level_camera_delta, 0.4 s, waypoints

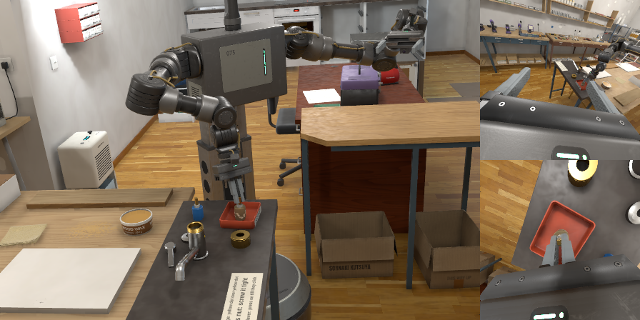R -62 727 1477, 15 95 -29, -88 0 -48, 8. L 490 350 1740, -55 17 -82, -83 4 56, 110. Base. Camera 800, -3 37 93, 100 8 0

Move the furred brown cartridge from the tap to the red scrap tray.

R500500500500500500524 L500500499 B500500500
